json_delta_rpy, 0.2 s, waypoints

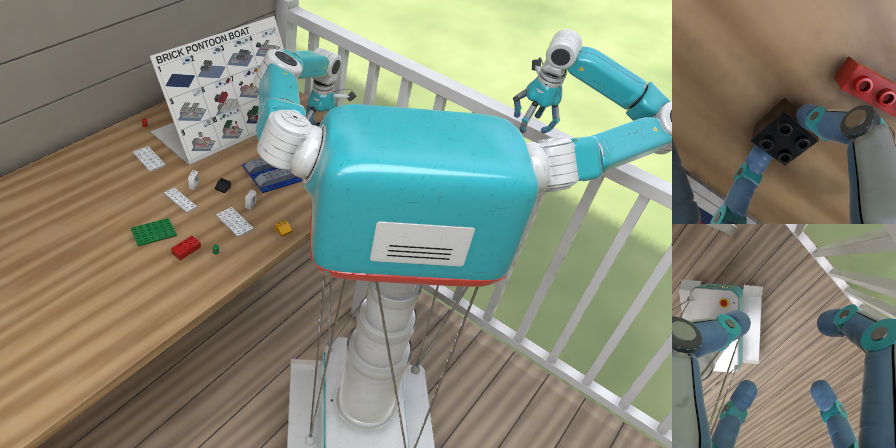R 333 -328 273, 12 1 -99, -64 -77 -9, 62, tips 0 -38 123, 38 0 123, 0 37 123, -38 0 123. L 607 185 20, 1 0 -100, -62 -78 -1, 28, tips 0 21 124, 96 0 109, 0 -21 124, -96 0 109. Base. Camera -1004 267 1134, 73 -8 -68, -1 -99 10

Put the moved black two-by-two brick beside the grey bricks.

{"right": {"position": {"x": 0.1, "y": 0.0, "z": 0.0}, "thumb": {"thumb_x": 0.0, "thumb_y": -0.1, "thumb_z": 0.0}, "index": {"index_x": 0.1, "index_y": 0.0, "index_z": -0.1}, "middle": {"middle_x": 0.0, "middle_y": 0.1, "middle_z": 0.1}, "ring": {"ring_x": -0.1, "ring_y": 0.0, "ring_z": 0.1}}, "left": {"position": {"x": 0.0, "y": 0.0, "z": -0.3}, "grip": 0.09, "thumb": {"thumb_x": 0.0, "thumb_y": -9.1, "thumb_z": -4.7}, "index": {"index_x": -4.7, "index_y": 0.0, "index_z": 3.6}, "middle": {"middle_x": 0.0, "middle_y": 14.4, "middle_z": -7.3}, "ring": {"ring_x": 4.9, "ring_y": 0.0, "ring_z": 3.8}}, "base": {"forward": -0.1, "left": 0.0, "turn_left": 0.0}}
